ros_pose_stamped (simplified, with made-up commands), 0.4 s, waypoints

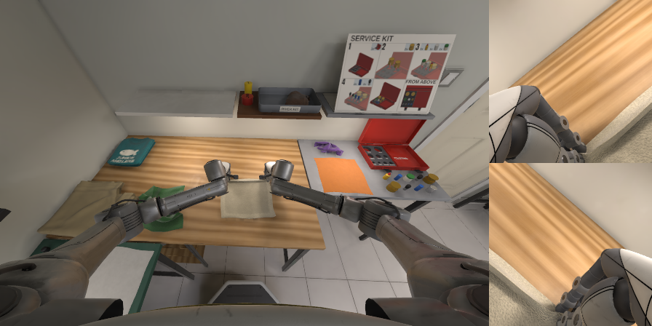R 660 -128 19, 1 1 -100, 99 12 1, 0, tips 17 43 135, 26 58 137, 6 56 136, -11 51 132. L 659 93 19, 0 0 -100, -100 9 0, 0, tips 17 -42 134, 26 -53 135, 7 -53 135, -11 -52 131. Base. Head 0 48. Camera 132 0 737, 67 0 -75, 0 -100 0
right_pose: {position: {x: 0.6603, y: -0.1278, z: 0.0192}, orientation: {x: -0.665, y: -0.747, z: -0.005, w: 0.000}}
right_gripper: {position: 0.0000}
right_thumb: {thumb_x: 0.0172, thumb_y: 0.0428, thumb_z: 0.1352}
right_index: {index_x: 0.0262, index_y: 0.0578, index_z: 0.1367}
right_middle: {middle_x: 0.0059, middle_y: 0.0560, middle_z: 0.1363}
right_ring: {ring_x: -0.0111, ring_y: 0.0513, ring_z: 0.1317}
left_pose: {position: {x: 0.6593, y: 0.0934, z: 0.0187}, orientation: {x: 0.675, y: -0.738, z: 0.002, w: 0.001}}
left_gripper: {position: 0.0000}
left_thumb: {thumb_x: 0.0170, thumb_y: -0.0415, thumb_z: 0.1343}
left_index: {index_x: 0.0262, index_y: -0.0533, index_z: 0.1355}
left_middle: {middle_x: 0.0067, middle_y: -0.0531, middle_z: 0.1352}
left_ring: {ring_x: -0.0114, ring_y: -0.0516, ring_z: 0.1314}
base: {forward: 0.0000, left: 0.0000, turn_left: 0.000}
head: {pan: -0.002, tilt: 0.839}

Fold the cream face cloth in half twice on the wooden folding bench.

right_pose: {position: {x: 0.6579, y: -0.1290, z: 0.0200}, orientation: {x: -0.666, y: -0.746, z: -0.003, w: 0.001}}
right_thumb: {thumb_x: 0.0238, thumb_y: 0.0888, thumb_z: 0.1085}
right_index: {index_x: 0.0189, index_y: 0.0296, index_z: 0.1227}
right_middle: {middle_x: 0.0054, middle_y: 0.0402, middle_z: 0.1280}
right_ring: {ring_x: -0.0111, ring_y: 0.0512, ring_z: 0.1317}
left_pose: {position: {x: 0.6577, y: 0.0953, z: 0.0215}, orientation: {x: 0.674, y: -0.739, z: 0.002, w: -0.001}}
left_gripper: {position: 0.0001}
left_thumb: {thumb_x: 0.0231, thumb_y: -0.0857, thumb_z: 0.1093}
left_index: {index_x: 0.0172, index_y: -0.0283, index_z: 0.1215}
left_middle: {middle_x: 0.0052, middle_y: -0.0397, middle_z: 0.1279}
left_ring: {ring_x: -0.0114, ring_y: -0.0522, ring_z: 0.1313}
base: {forward: 0.0001, left: 0.0000, turn_left: 0.000}
